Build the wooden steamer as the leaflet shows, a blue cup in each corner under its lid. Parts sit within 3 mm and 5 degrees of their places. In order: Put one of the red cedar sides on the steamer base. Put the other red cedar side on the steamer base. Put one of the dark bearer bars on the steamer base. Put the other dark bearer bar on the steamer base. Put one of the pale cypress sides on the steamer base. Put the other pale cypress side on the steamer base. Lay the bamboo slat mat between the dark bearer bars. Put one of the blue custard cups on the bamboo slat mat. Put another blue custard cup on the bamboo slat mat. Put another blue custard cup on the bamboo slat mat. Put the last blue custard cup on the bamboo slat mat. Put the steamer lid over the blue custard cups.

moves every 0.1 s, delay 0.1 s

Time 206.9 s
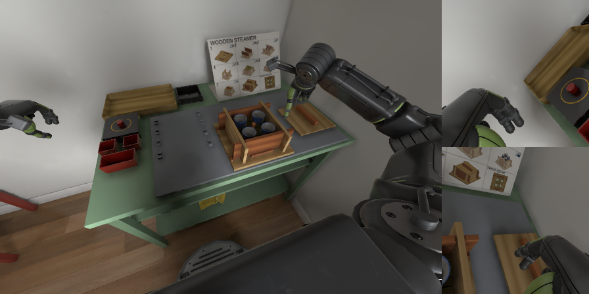C551 R568589374501600500544500590096t515489623i523604625m506595626r490540566l478539559e614563304 L372582337482594529513532406032t515477625i524429625m506430625r490460566l478461560e378582235 E481551

hold
hold
Rt500502501i500499501m500499500
R503497500501502500500t500517502i500488501m500488500
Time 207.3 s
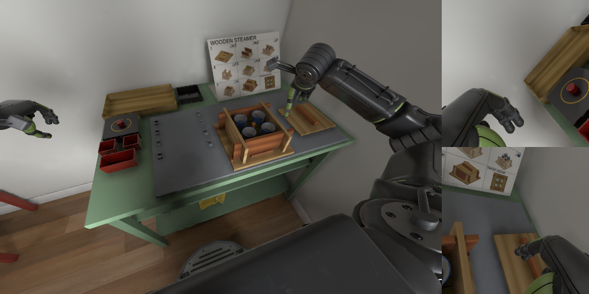C551 R568589374501600500544500590096t515488623i523605624m507606626r490540566l478539559e614563304 L372582337482594529513531406032t515477625i524429625m506430625r490460566l478461560e378582235 E481551

R506495502503504501500i500487501
R511496505506506501500t501512500i501488500m500489499
R515500507508508501500i501489500m500489500
R518503509509510502500t500500498i500489500m500488500
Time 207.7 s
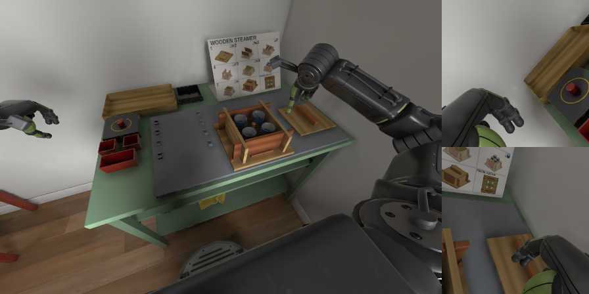C551 R572588376500600506550495586072t515505627i524590626m507593625r490540566l478539559e615563303 L372582337482594529513531406032t515477625i524429625m506430625r490460566l478461560e378582235 E481551

R521505510509511502500t500502498i500489500m500488500
R523508512509512501500t500510500i500489500m500488500
R523509513508513501500t500512500i500493500m500488500
R524510514507514502500t500511500i500494500m500495500
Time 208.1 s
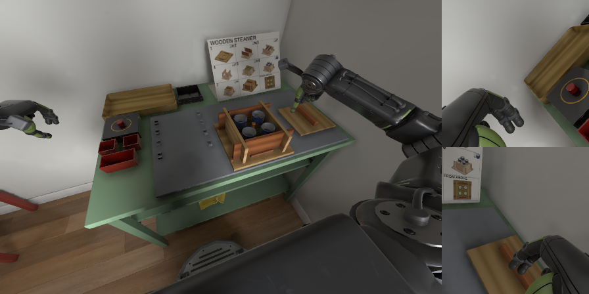C551 R580591381500598518564486576052t515510625i524576626m507578625r490540566l478539559e617563300 L372582337482594529513532406032t515477625i524429625m506430625r490460566l478461560e378582235 E481551

R525512515505514503500t500510500i500496500m500496500
R525513515504514504500t500504499i500495499m500496499r500500499
R525513515503514505500t500502500i500499500m500498500r499500500e497502504
R525513515502513505500t500506499i500497499m500497499r500500499
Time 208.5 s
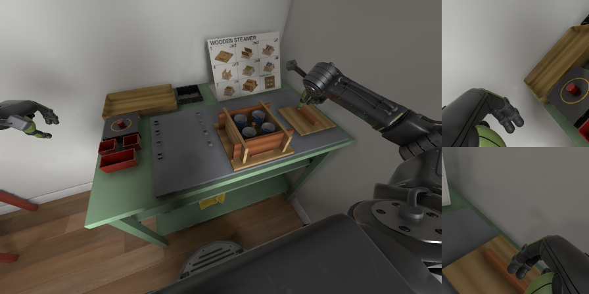C551 R591597388499597525579485559036t515520624i524570625m507571625r490540566l478539559e617565299 L372582337482594529513531406032t515477625i524429625m506430625r490460566l478461560e378582235 E481551

R525514514501513506500t501515497i499493499m500493498r500500497l501501498
R523516514501513507500t500503500i500499500m500499500r501500500l501500500
R523517513501512508500t499496501i500503501m500503501r500500501l500500501
R521519512502510507500t499493502
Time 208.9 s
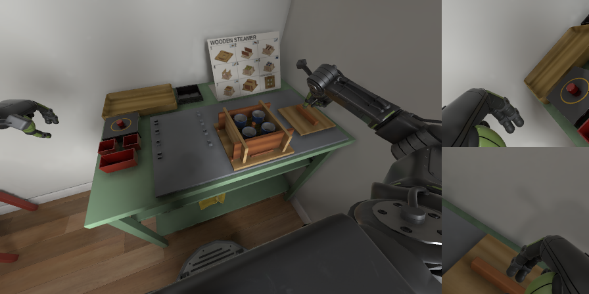C551 R602604395494596527590493543024t516528623i523567625m507568624r490540565l479539559e615566301 L372581337482594529513532406032t515477625i524429625m506430625r490460566l478461560e378582235 E481551

R517518509502509506500i500503500
R511515506502506504500t500499500
R506511502501503502500
R502506500
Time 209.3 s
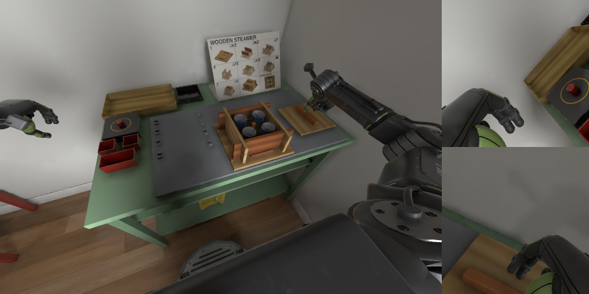C551 R608612399490595530594500533034t515523624i524571625m507571625r490540566l478539560e613569303 L372581337482594529513532406032t515477625i524429625m506430625r490460566l478461560e378582235 E481551

hold
hold
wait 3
R499497499
hold
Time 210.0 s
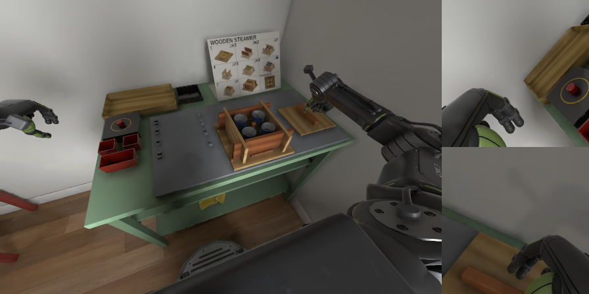C551 R608613399490595530595500532034t515522624i524571625m507571625r490540566l478539560e613569303 L372581337482594529513531406032t515477625i524429625m506430625r490460566l478461560e378582235 E481551

hold
hold
R499503501
R499507502501500500500t500501500
R499510501t501506499i500498500m500497499l501500499
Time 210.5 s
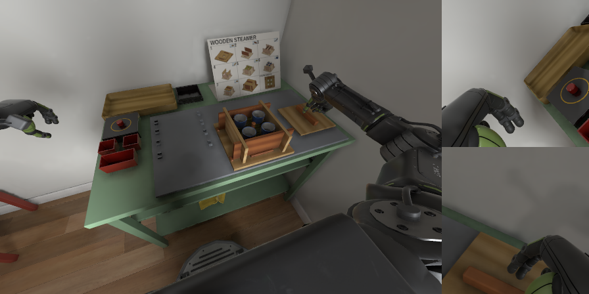C551 R608614400490595530595500532034t515522624i524571625m507571625r490540566l478539560e613570303 L372581337482594529513532406032t515477625i524429625m506430625r490460566l478461560e378582235 E481551

R499510499t500502500m500498500l501500500
R499509499t500504500m500498500l500500499
R500507499t500498500i500501500m500501500l500500501
R500503499i500500501m500500501
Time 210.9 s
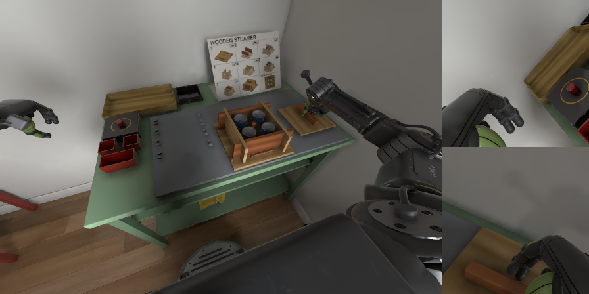C551 R608618400490595531595500532028t515526624i524569625m507569625r490540566l479539559e612571303 L372581337482594529513532406032t515477625i524429625m506430625r490460566l478461560e378582235 E481551

Rt500498500m500500501
Ri500499500
Rt500511500i500493499m500489499l500500499
Rm500493499
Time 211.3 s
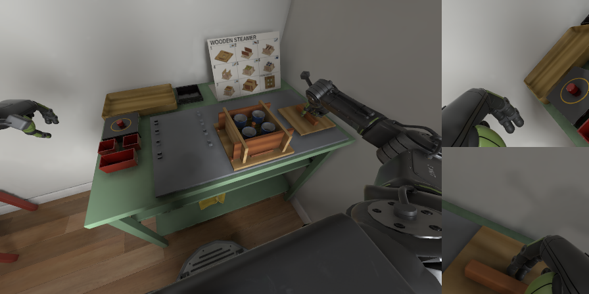C551 R608619400490595531595500532030t515525624i524569626m507569626r490540566l479539560e612572303 L372581337482594529513531406032t515477625i524429625m506430625r490460566l478461560e378582235 E481551

Rt500509500m500494499
Rt500498500i500496500m500499500
R500499499i500496500
Rt500503499i499500500m500498499
Rt501511498i499498499m499496498r500500498l500500499
Rt501517495i499495498m499493497r500500497l501500497
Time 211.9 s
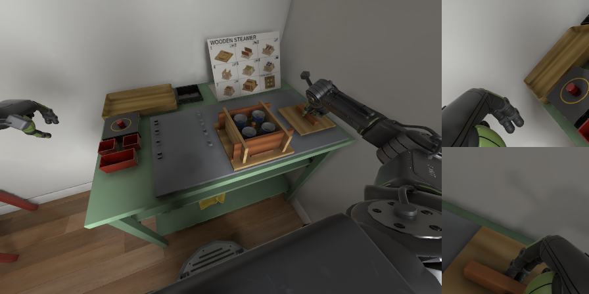C551 R608619400490595531595500532017t515530624i524562625m507562625r490540566l479539559e612572303 L372581337482594529513531406032t515477625i524429625m506430625r490460566l478461560e378582235 E481551

R500494499t501516495i499493498m499492497r500500497
R500486499i499492498r500500497l501501497
R498472498500499500500r500500497
R494459496500497500500r500500497l500500498
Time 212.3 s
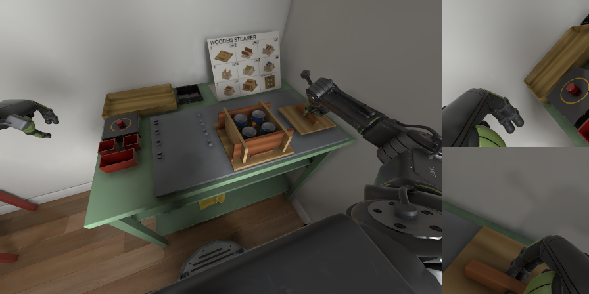C551 R608617400490595530595500532013t515534624i523562625m506562625r490540562l479539556e612571303 L372581337482594529513531406032t515477625i524429625m506430625r490460566l478461560e378582235 E481551

R488452493500493500500r500500497l500500498
R481452490500488500500
R476459487500484500500r500501497l500501498e510484491
R473469486500482500500
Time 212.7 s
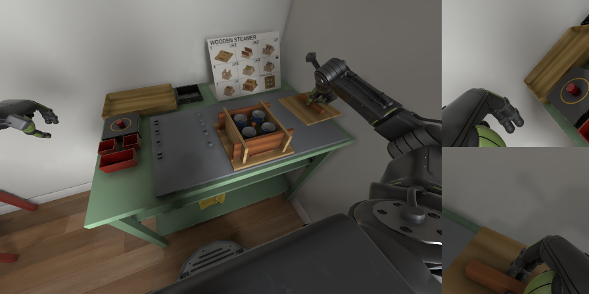C551 R601597397486595529590500545013t515534624i523562625m506562625r490540559l479540554e616564301 L372581337482594529513531406032t515477625i524429625m506430625r490460566l478461560e378582235 E481551

R472477486500481501500
R471483486500482501500r500501499l500501499
R471486485500482500500
R471488486500481500500
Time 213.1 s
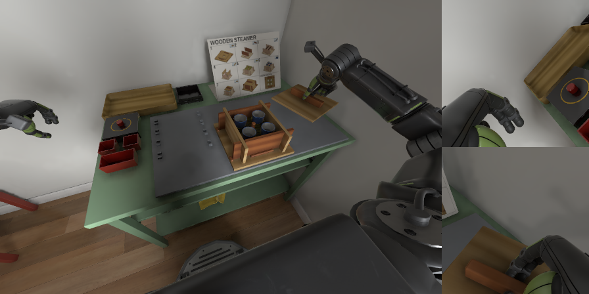C551 R591589392479595525576500564013t515534624i523562625m506562625r490541557l478541552e618561298 L372582337482594529513531406032t515477625i524429625m506430625r490460566l478461560e378582235 E481551

R472491486500481500500r499501499l500501499
R472493486500481501500
R472494486500482501500
R471495486500482500500
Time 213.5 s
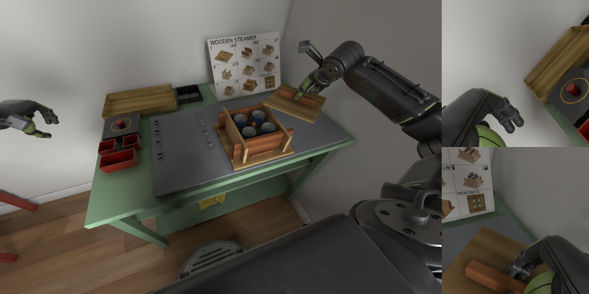C551 R578586386473595518556500583013t515534624i523562625m506562625r490542556l478542551e620560295 L372582337482594529513531406032t515477625i524429625m506430625r490460566l478461560e378582235 E481551

R471497486500482500500
R471498486500481500500
R472499486500481500500
R472499486501482501500
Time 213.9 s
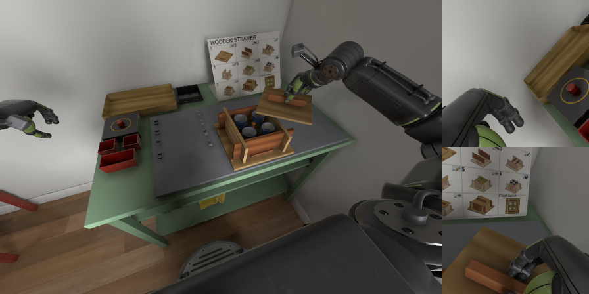C551 R566585381470595510531500595013t515534624i523562625m506562625r490542556l478542551e621559295 L372582337482594529513531406032t515477625i524429625m506430625r490460566l478461560e378582235 E481551

R471500486501482501500
R471501486500482500500
R471502486500481500500
R471502487500482500500
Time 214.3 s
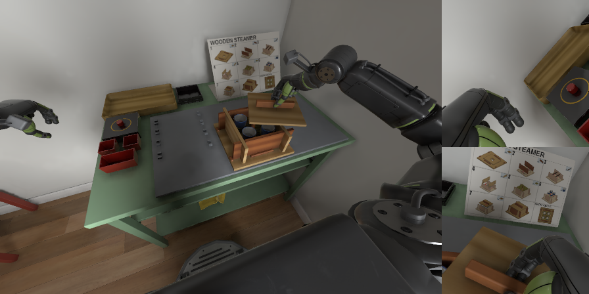C551 R553586375468595502504499600013t515534624i523562625m506562625r490542556l478542551e620561296 L372581337482594529513532406032t515477625i524429625m506430625r490460566l478461560e378582235 E481551

R472502487500483500500e494505508
R474503487500483500500e494504508
R479502489500486501500
R485501492500490501500
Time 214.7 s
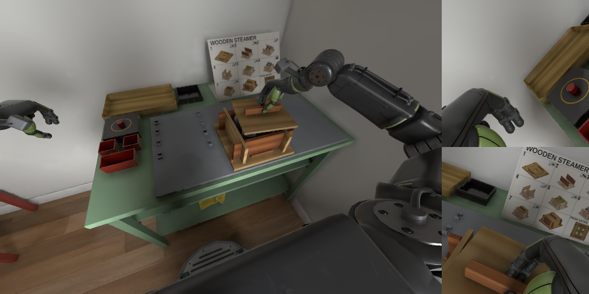C551 R541588369469595494478499598013t515534624i523562625m506562625r490542556l478542551e618563299 L372582337482594529513532406032t515477625i524429625m506430625r490460566l478461560e378582235 E481551

R492500496500495500500
hold
Rt500515495r500501500
hold
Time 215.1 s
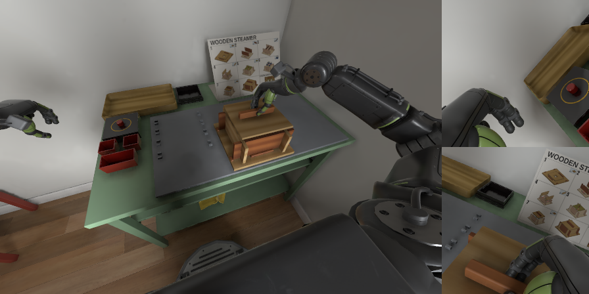C551 R537589367469595491469499595013t515534624i523562625m506562625r490542556l478542551e616564301 L372582337482594529513531406032t515477625i524429625m506430625r490460566l478461560e378582235 E481551

hold
R500498498
hold
R500500499501501500500
